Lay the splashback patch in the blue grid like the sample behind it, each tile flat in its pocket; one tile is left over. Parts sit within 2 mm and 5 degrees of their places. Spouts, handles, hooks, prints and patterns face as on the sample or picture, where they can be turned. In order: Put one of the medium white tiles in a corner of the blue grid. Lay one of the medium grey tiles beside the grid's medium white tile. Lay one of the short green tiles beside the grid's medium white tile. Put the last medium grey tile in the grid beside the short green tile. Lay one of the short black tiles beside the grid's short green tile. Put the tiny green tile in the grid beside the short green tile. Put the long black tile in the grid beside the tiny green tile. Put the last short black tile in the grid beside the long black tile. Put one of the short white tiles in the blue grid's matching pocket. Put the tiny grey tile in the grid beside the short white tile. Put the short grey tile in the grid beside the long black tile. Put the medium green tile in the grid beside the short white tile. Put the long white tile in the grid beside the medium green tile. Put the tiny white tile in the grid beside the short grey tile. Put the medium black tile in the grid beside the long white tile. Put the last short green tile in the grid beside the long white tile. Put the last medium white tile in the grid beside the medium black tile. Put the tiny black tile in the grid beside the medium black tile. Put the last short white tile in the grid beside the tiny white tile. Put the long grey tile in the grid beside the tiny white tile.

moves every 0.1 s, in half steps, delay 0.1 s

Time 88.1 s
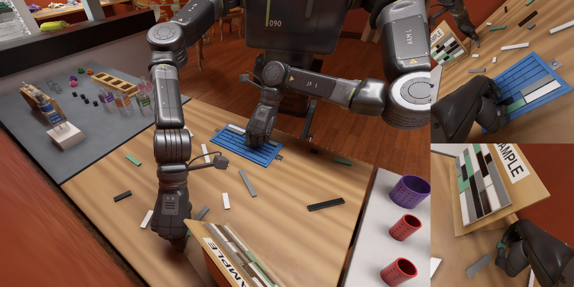C542 R477626308501600507490507401003t518533606i518558608m507544567r491540559l479540553e469549402 L530623385509598516557482580008t518469607i518436608m506457574r490459565l478460558e601567346

R501482504 L503482500l500501501
R500474511500502500500 L506476495
R499472523 L512474486500496500500
R497470547501506501500i501495498m500501500r500502499l500501499e451466529 L524476473500490500500e527478485
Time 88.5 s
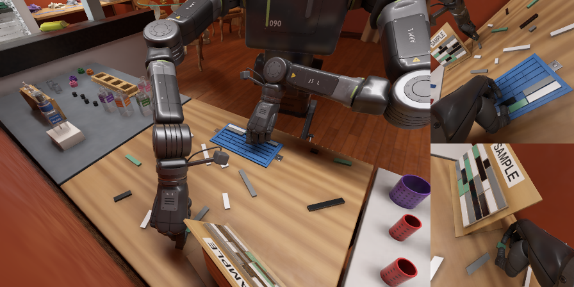C542 R477622310501600507489507401003t518533606i518558608m507544565r490541558l479540553e465546404 L531619383508598516556482580009t518470607i518435608m506457574r490460566l478461559e602565345

R497472573501510501500e435460544 L535482459499486501500e544476483
R500478603501516501500 L546490441497482500500
R507488625504520502500 L552496433497480500500
R515492634506522500500 L555498427497478500500
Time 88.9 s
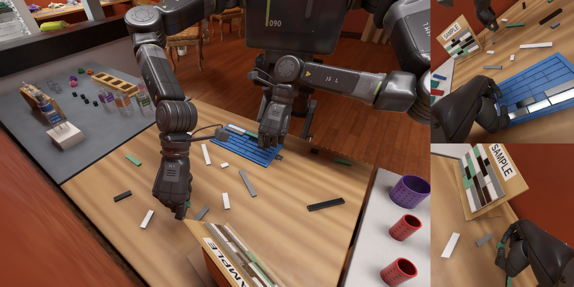C542 R477617329500600508479508403003t518533606i518558608m507545565r490542557l478541552e450540416 L539617372506598516546483587009t518470607i518435608m506457574r490460566l478461559e614560342

R523496634507522502500e451492565 L555498424497476500500
R535500631507522502500e465498554 L555498424499474499500e569474498
R545500628507524502500e476504542 L552498424499472499500e564474501
R558500624507524502500e489514526 L551496423497472500500e559476505
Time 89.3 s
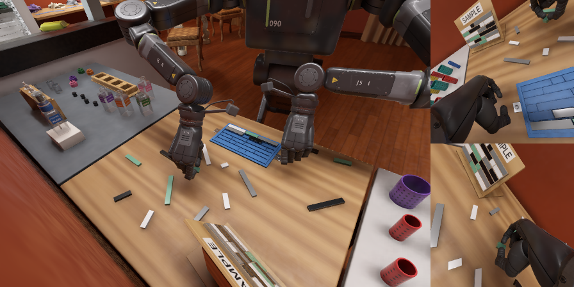C542 R485617359501599512461511409003t518533606i518558608m507545565r490542557l478541552e442539428 L551617354503599516527484595009t518470607i518435608m506457574r490460566l478461559e629556342

R571500617507526502500e501522507 L550498421497470500500e553480508
R582498606507526502500e516528482 L547498421497468500500e544482506
R594500598507524502500e531538463 L544500421497466500500
R597500584507522502500e546546446 L538502424497466500500
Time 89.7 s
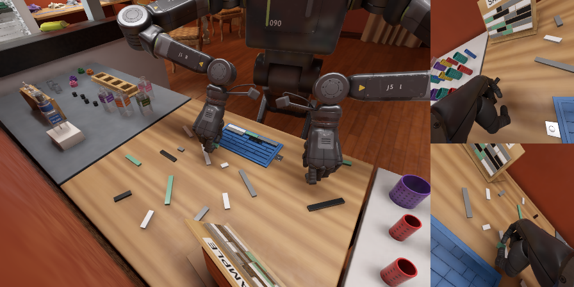C542 R500617378502599514447513416003t518533606i518558608m507545565r490542557l478541552e444545426 L560617339500599515508485599009t518470607i518435608m506457574r490460566l478461559e638552343

R598500570507522502500e560552439 L532504426496466498500
R589506554506518500500e563552441 L525510439497468497500
R574510541504514499500e561546454 L517512451499474499500
R549514526503510500500 L510514472499482499500
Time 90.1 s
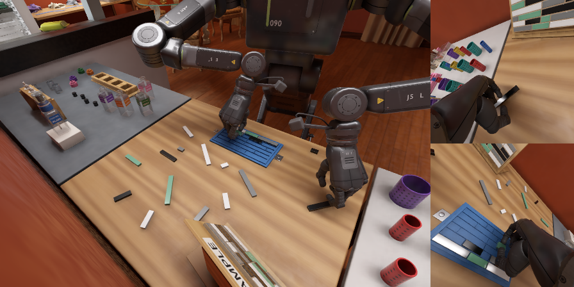C542 R518618389504598517437516424003t518533606i518558608m507545565r490542557l478541552e456555415 L565620326498599514486486598009t518470607i518435608m506457574r490460566l478461559e640551343

R529512517 L503510483497488500500
R514510509503502500500 L500508494
hold
hold
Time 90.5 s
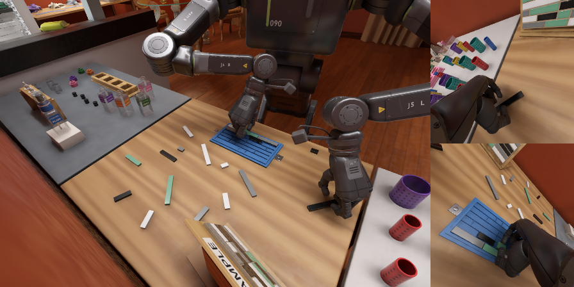C542 R522620391504598518434517426003t518533606i518558608m507545565r490542557l478541552e460558413 L566622323497599513480487597009t518470607i518435608m506457574r490460566l478461559e639552343

R499500501
hold
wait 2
Rt501503499i501495497
hold
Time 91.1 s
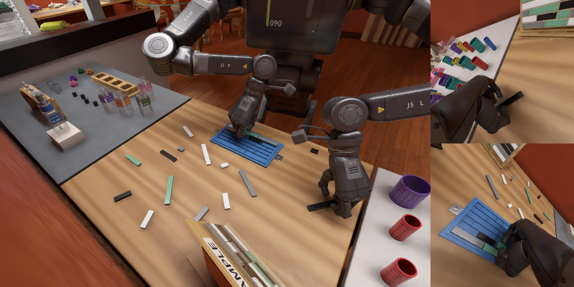C542 R522620391504598519435517426003t518533606i518558608m507545565r490542557l478541552e460558413 L565622323497599513481487597009t518470607i518435608m506457574r490460566l478461559e639552343

hold
R499498501 L497498503
hold
hold
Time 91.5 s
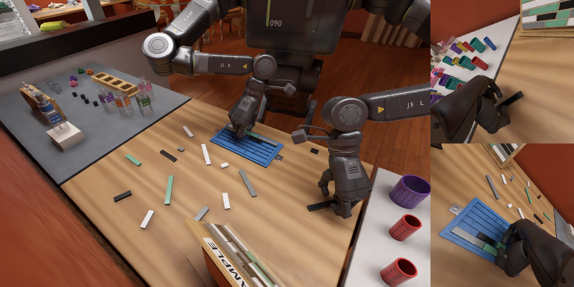C542 R522620391504598519435517426003t519533607i519557607m507545565r490542557l478541552e460558413 L565622323497599513481487597009t518470607i518435608m506457574r490460566l478461559e639552343

hold
R499506501499498499500 L500506503
R499514501500496497500 L499512501
R498514504 L499514501500498500500
R498508504 L499512501
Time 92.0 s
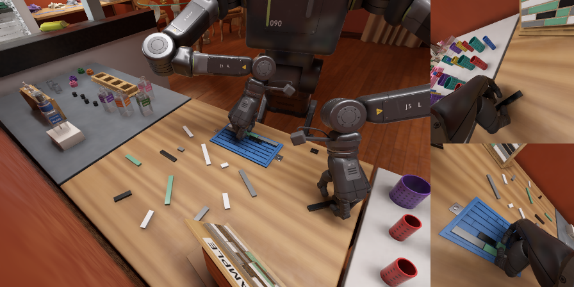C542 R522622391505598519436518425003t519533607i519557607m507545565r490542557l478541552e459559414 L565623323497599513480487597009t518470607i518435608m506457574r490460566l478461559e638554343

R501504501 L500510503
R501500499499500499500 L500506503
R500500500493500493500
R497500503488500484500
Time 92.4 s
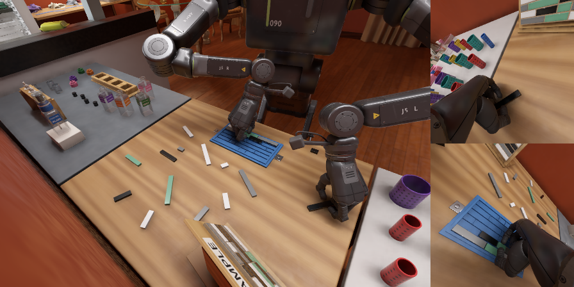C542 R522623391506598518436518425003t518533607i519557607m507545565r490542557l478541552e458559415 L565626323497599513480487597009t518470607i518435608m506457574r490460566l478461559e638554344

R496500504489500485500
R496498501493500493500
R499498501 L500498500
Ri500497499
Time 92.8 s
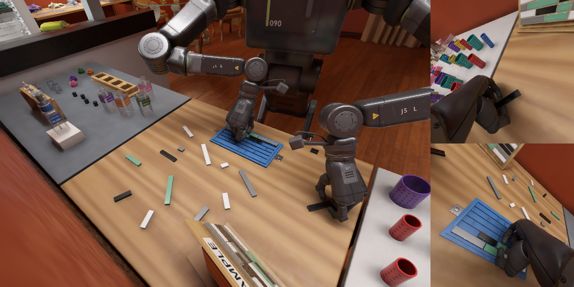C542 R522624391513598512438518424003t518533607i519557607m507545565r490542557l478541552e455559419 L565626323497599513480487597009t518470607i518435608m506457574r490460566l478461559e638554344

hold
Rt500505497
hold
hold
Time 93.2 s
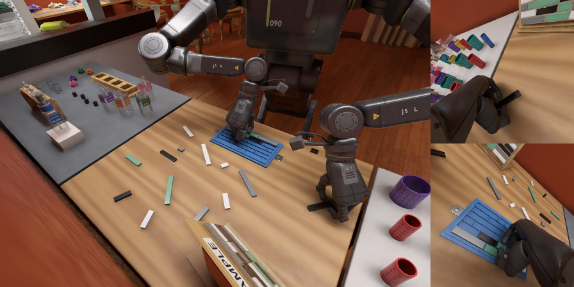C542 R522623391513598512438518424003t518533607i518557608m507545565r490542557l478541552e455560419 L565626323497599513480487597009t518470607i518435608m506457574r490460566l478461559e638554344

R499500501t500502499i500498499 Lt500495500i500505500
Rt500499500i500499500
Ri500501500 Li501505500
Rt500498500i500502500 Li501505500
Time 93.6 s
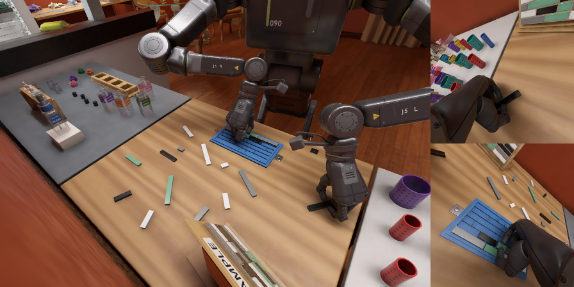C542 R522624391513598512438518424004t518532607i518557608m507545565r490542557l478541552e455560420 L565626323497599513480487597003t518466607i518440608m506457574r490460566l478461559e638554344

R500498503t500497500i499504500 Lt500499500i501505500
Ri499505500m500499503r500500502l500499502 Lt500502499i500501499l501500500
Rt499500500m500499506r500500504l501498503 Lt500498497i500502497m500500497r500499498l501500498
Rm500499507r500498506l500499502 Li500502498r500500497
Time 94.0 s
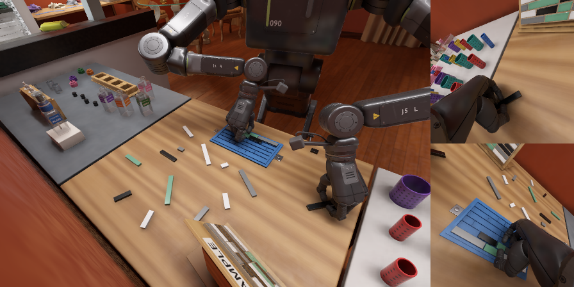C542 R522624391513598512438518424009t518529607i518562608m507544567r490542559l478541553e455560420 L565626323497599513480487597003t517467607i519442608m506457574r490460566l479461559e638554344

Rm500500505l501498503 Lt500496498i500503499m500500497r500500497l501500497
Rm500500503r500498503l501498503 Lm500500497r500500497
Rr500500502 Li501504499m500500497r500500497l500500498
Rm500500501r500500502l500500502 Lm500500497r500500497l500500498
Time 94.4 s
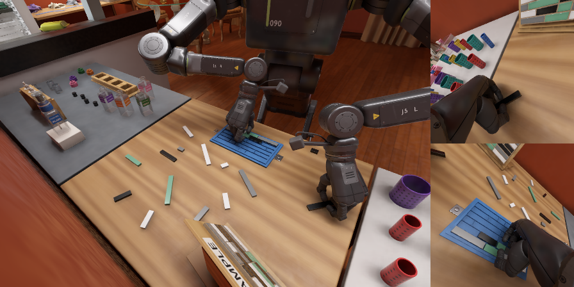C542 R522624391513598512438518424008t517530607i518563608m507543573r490540564l479538557e455560420 L565626323497599513480487597002t517466606i518442608m507456570r490460562l479461556e638554344

hold
Rt500499500i500501500 L500496503m500500497r500499498l500499498
R499490501l500501501 L500490503
R497482500 L499482501
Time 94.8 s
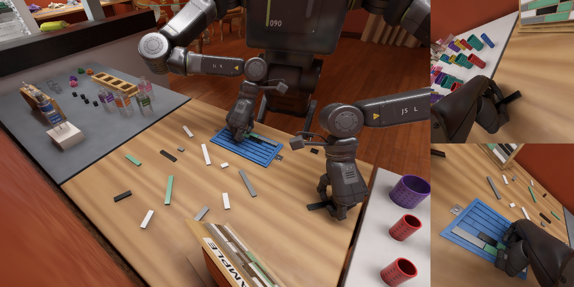C542 R522624391513598512438518424008t517530607i518564608m507543574r490540566l479538558e455559420 L565625323497599513480487597002t517466606i519442608m507456566r490460559l479460553e638554344

R487476498500496500500e487476501 L493476510500504500500t501497499i500504498m500499499r499499499l500499499
R472474493501492501500 L487474521500508500500
R445476485501484501500 L472472537501512499500
R422482475501474504500 L458472555501518499500
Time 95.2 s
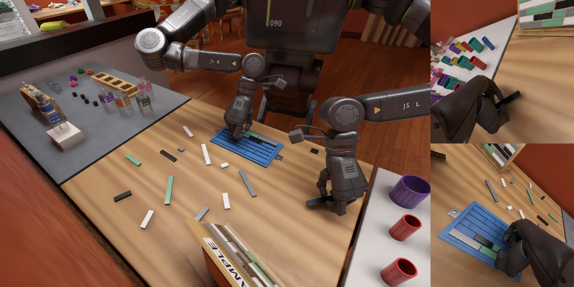C542 R518619389512598513441518422009t517530607i518564608m507543574r490540566l479539559e450553422 L563621326498599513483487598003t518466606i518442608m507456565r490459558l478459552e637553343

R395490464501466504500 L442476573503526500500e458502487
R377494453500460506500e438428583 L433484587503530500500e445508488
R369496447500458506500e450432579 L432492591503530500500e435516492
R375498444501456507500e467444564 L432498591503530500500e431520496
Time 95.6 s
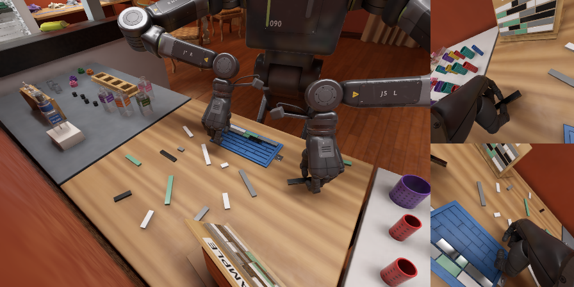C542 R495617381505599516461517409009t517530607i518564608m507543574r490540566l479539559e437539438 L551617341500599515501485599003t518467607i518442608m507455565r490458558l478459552e626555341

R379498440500454508500e478458547 L433500590503532500500e427520497
R381498433497454508500e488462528 L432498591503532500500e419520501
R384498428498454507500 L434498591504532499500e418520505
R388496427498452507500 L435498588504530499500e416516510
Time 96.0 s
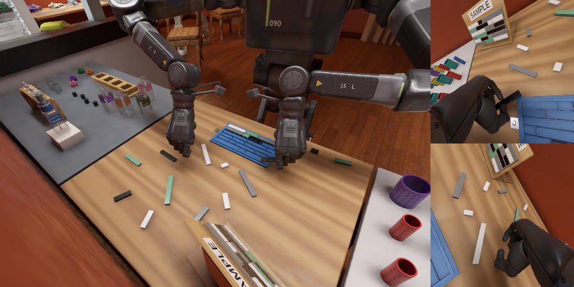C542 R470618369495599516491516402009t517530607i518564608m507543574r490540566l479539559e435531443 L538617360504599516523484596003t518467607i518442608m507455565r490458558l478459552e610559341

R399496427497454508500 L440500580503528500500e420514514
R408496427494458508500 L445498576503526500500e426512517
R418498429496460507500 L448498573503524500500e430510519
R422498428496462507500e518546461 L449498572503524500500
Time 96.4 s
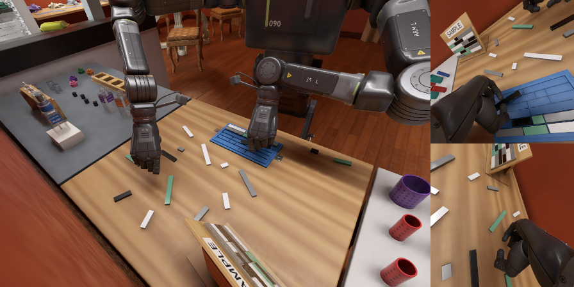C542 R448618353486598512520515403009t517530607i518564608m507543574r490540566l479539559e437529436 L525617376508598517541481589003t518467607i518442608m507455565r490458558l478459552e594562345

R428502428496462507500e526570460 L451500568503524500500
R440510438496466504500 L458504558503520500500
R452514449496472504500 L466508548501516501500
R469514463497480506500 L478512532500512500500
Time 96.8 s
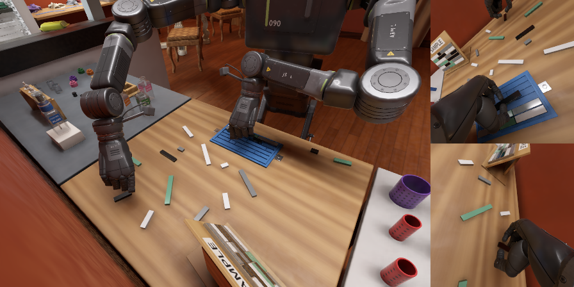C542 R434619339481598505543513411009t517530607i518564608m507543574r490540566l479539559e443542426 L515618390512598517555479581003t518467607i518442608m507455565r490458558l478459552e582563350

R482508478498488504500 L488510519500508500500
R492504491 L497506511
R497502500 L501504504
hold
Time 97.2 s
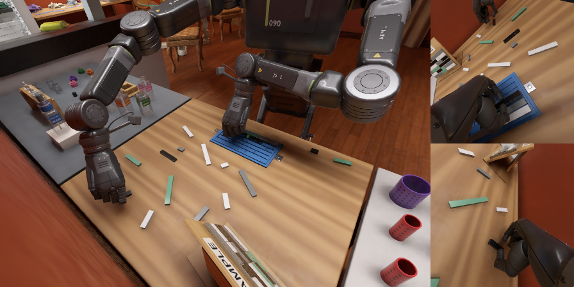C542 R430621335479598503550513414009t517530607i518564608m507543574r490540566l479539559e447545422 L513620393513598516558479578003t518467607i518442608m507455565r490458558l478459552e580565352

hold
R503498500
hold
hold
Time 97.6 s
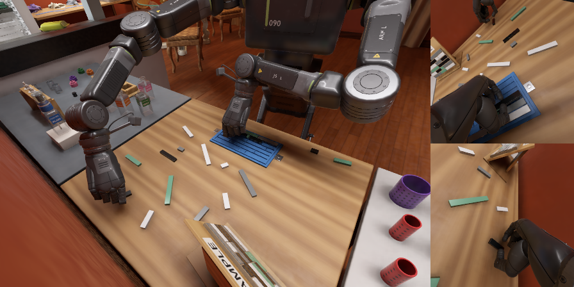C542 R430622335479598503549513414009t517530607i518564608m507543574r490540566l479539559e447545422 L513621393512598516558479579003t518467607i518442608m507455565r490458558l478459552e580565352

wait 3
R504494502 L504498499
hold
hold
Li501505497r500499499
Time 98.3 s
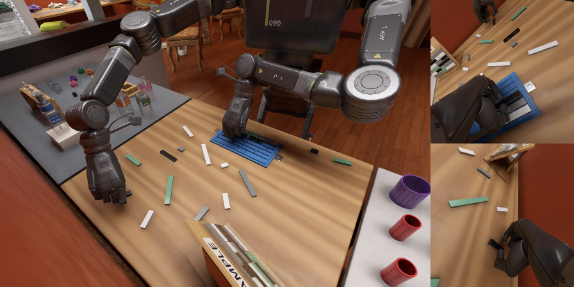C542 R430621335479598503549513414009t517530607i518564608m507543574r490540566l479539559e447545422 L513621393512598516558479579003t518467607i518442608m507455565r490458558l478459552e581565351

hold
hold
R504504502 L504500502496502504500
R504512502 L506504503493506507500
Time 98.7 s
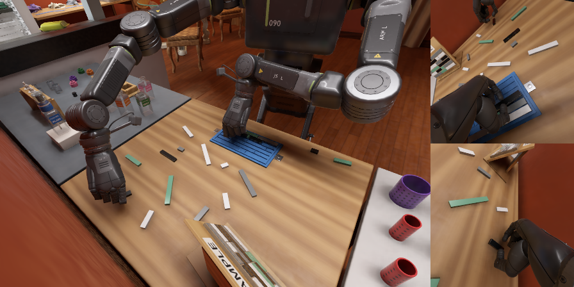C542 R430621335479598503549513414009t517530607i518564608m507543574r490540566l479539559e447545422 L513621393512598516558480579003t518467607i518442608m507455565r490458557l478459552e581565351

R504516502 L506508503
R503512500 L504508502
R503508500 L503508500
R503504503 L503506500
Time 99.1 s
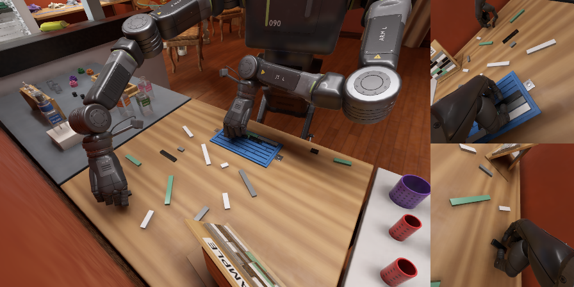C542 R430625335479598503549513414009t517530607i518564608m507543574r490540566l479539559e448547421 L513622393510599513561484578003t518467607i518443608m507455565r490458557l478459552e582565351

L501502501
L498500504
R503498500 L500500503500500503500
L500500500501500504500
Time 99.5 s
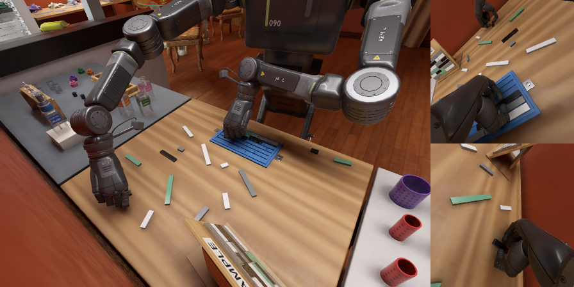C542 R430625335479598503549513414009t517530607i518564608m507543574r490540566l479539559e448548422 L513623393510599513561484578003t518467607i518443607m507455565r490458557l478459552e581566352

L501500499503500503500
L503500497
hold
hold
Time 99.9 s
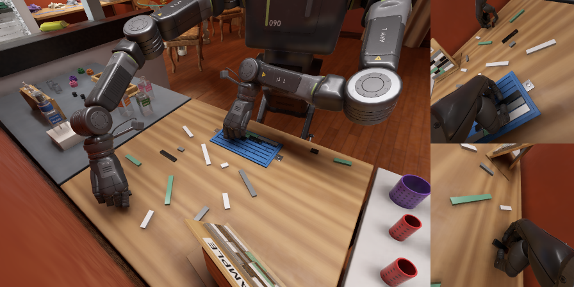C542 R430626335479598503549513414009t517530607i518564608m507543574r490540566l479539559e448548421 L513624393508599514561484577003t518467607i518443607m507455565r490458557l478459552e583566351

hold
Rt500506500i500495500 Lt499498499i500502499
Lt499500500i500501500
Ri501495500 Lt500501500i500499500
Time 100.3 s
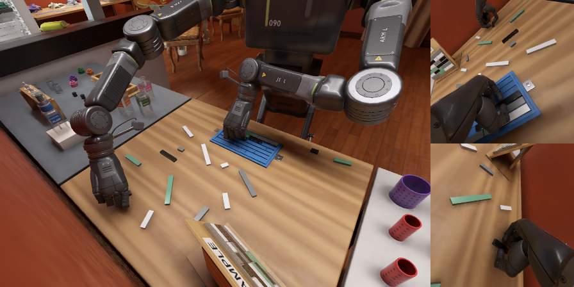C542 R430626335479598503549513414005t517533607i518562608m507543574r490540566l479539559e448548421 L513624393508599514561484577003t518467607i518443607m507455565r490458557l478459552e583566351

Ri501495500 Lt501502500i500498500
Rt500497499i500499499 Lt501503500i500497500
Rt500500497i500497497m500500499r500500498l500500499 Lt500502500i499496500m500501504r500501504l500501502
Rt501502497m500500497r500500497l501500497 Lt499500499i499496500m500500506l501503503
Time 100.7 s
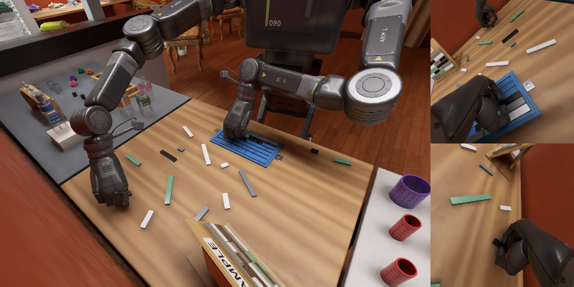C542 R430626335479598503549513414003t517533607i518558608m507543574r490540566l479539559e448548421 L513624393508599514561484577007t518470607i518440607m507456565r490458557l478459552e583566351

Rt501504499i501496499r500500497 Lm500500506l501502504
Rt500503499m500500497r500500497l501501497 Lm500500505r500500502l501502503
Rm500500497r500500497 Lm500500502r500500502l500500502
Rm500500497r500500497l500500498 Lm500500502r500500502l500500502
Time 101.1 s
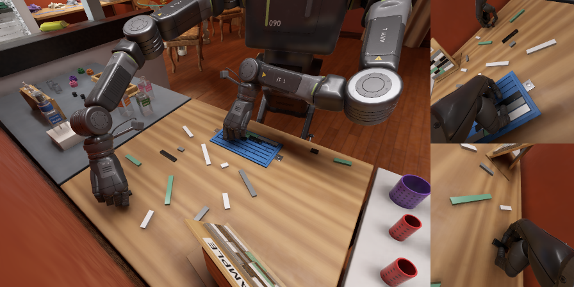C542 R430626335479598503549513414002t518533606i519558608m507543570r490540562l479540555e448548421 L513623393508599514561484577008t517469606i518437608m507456572r490459562l479462557e583566351

Ri500496498m500500497r500500497l500500498 Lr500500502
Lr500500502l501500502
R501494501m500501498r500501498l500501499 Lt500501500i500499500
R501488501 L501490501r500501501
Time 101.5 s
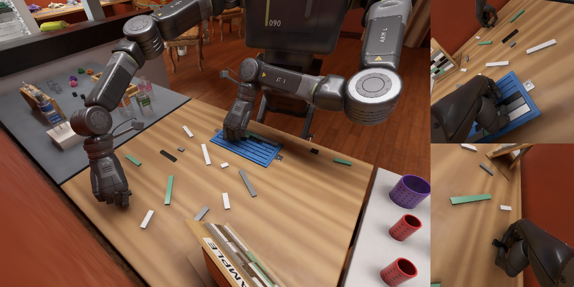C542 R430625335479598503549513414003t518533606i518558608m507544566r490540558l479540553e448548421 L513624393508599514561484577008t517469606i518436608m507456574r490459565l479462559e583566351

R504482502500502500500 L503482500t500501500r500501501
R514476509500506500500m500500499r499502499l500501499 L506476492500502500500
R523472519499510501500 L511474479500504500500
R543468534500520503500e460444545 L519476458499508501500e534468469
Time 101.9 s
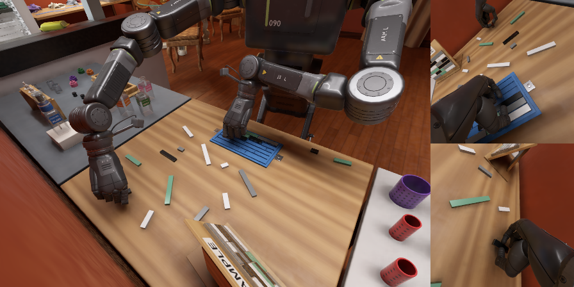C542 R432622336479598504547513413003t518533606i518558608m507544565r490542557l478541552e444544425 L513620392508599514562484577009t517470606i518436608m507456574r490460566l479461559e584564350

R563470550501530501500 L525480441499512501500
R577478559503534500500 L528488430500516500500
R581488561503536500500e479458536 L527494429500518500500
R580494560503536500500e486478526 L522498427500518500500
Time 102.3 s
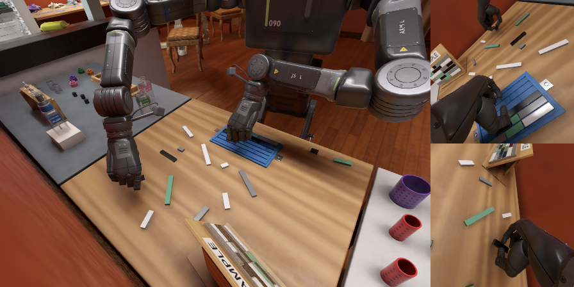C542 R444618346479597508529514405003t518533606i518558608m507544565r490543557l478541552e438531434 L518617380510599513569484571010t517470606i518436608m507456574r490460566l479461559e596557342

R585496568503542500500 L520498416499520501500
R595496576503546500500 L518498407499524501500
R605496580503550500500 L512498399499530501500e557456482
R609498585504552502500 L504498393499534501500
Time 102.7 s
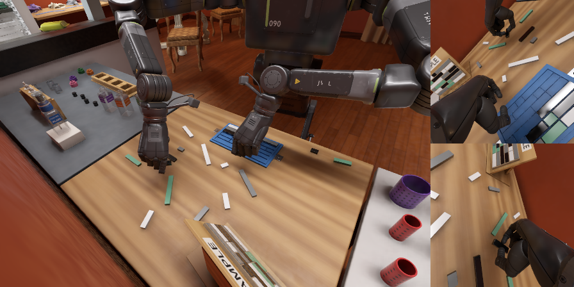C542 R462617361482597516500516401003t517533606i518558608m507544565r490543557l478541552e436532439 L521617362511599511579485559010t517470606i518436608m507456574r490460566l479461559e608550338

R609498585504552502500 L488498393497538500500
R611500588504554502500e521530455 L471498396497540500500
R606498585504552502500 L451498409497540503500
R605500583506550500500 L436502420497540503500
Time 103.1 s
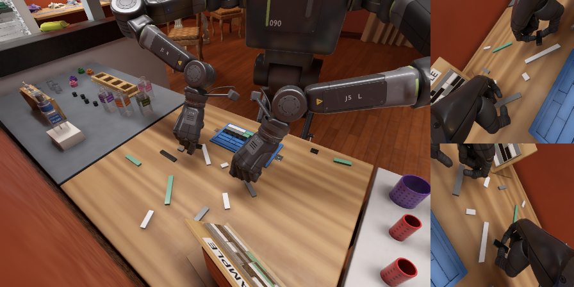C542 R484617378488597523463518409003t517533606i518558608m507544565r490543557l478541552e440538432 L517617340513599506592485536010t517470606i518436608m507456574r490460566l479461559e608543336

R588502571504542499500 L435508445497536503500
R573508561504534499500e540544452 L443512465499528501500
R551512543504524499500 L460514483499518501500
R534512528503516500500 L476512492499510501500
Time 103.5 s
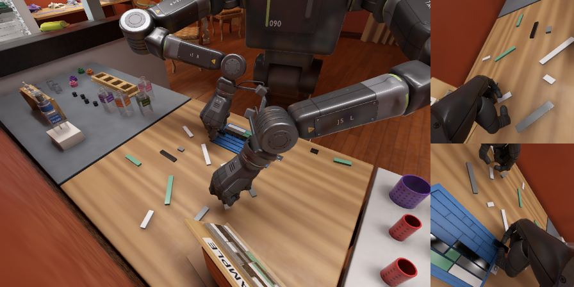C542 R501618392496596527440520423003t518533606i518558608m507544565r490543557l478541552e447547423 L505620329513599503598487514010t517470606i518436608m507456574r490460566l479461559e595546339

R519510515 L490508498
R510506507503504500500 L497506500
hold
R500500500500500500500
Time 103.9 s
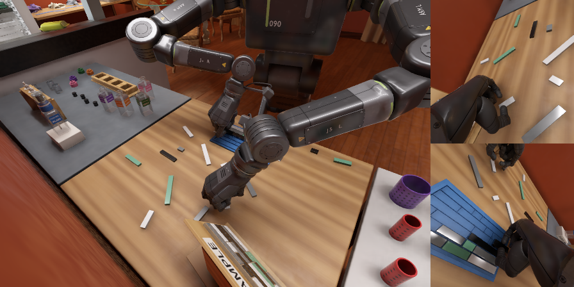C542 R505620395498596529435521427003t518533606i518558608m507544565r490543557l478541552e449550421 L502621328513599502598487512010t517470606i518436608m507456574r490460566l479461559e593547339

hold
hold
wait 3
Ri501495497
hold
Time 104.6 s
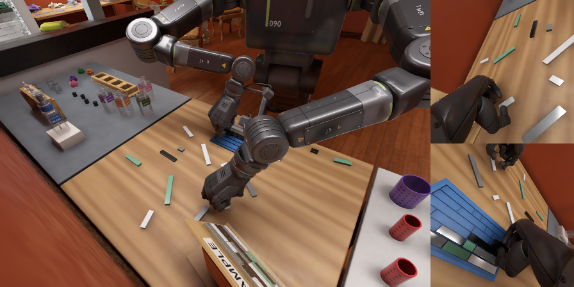C542 R505620395498596529436521426003t518533606i518558608m507544565r490543557l478541552e449550421 L502622328513599502598487512010t517470606i518436608m507456574r490460566l479461559e594547339

hold
R501506501497502503500 L501506501
R501514501496502504500 L501512501500502500500
R503514503 L501516501
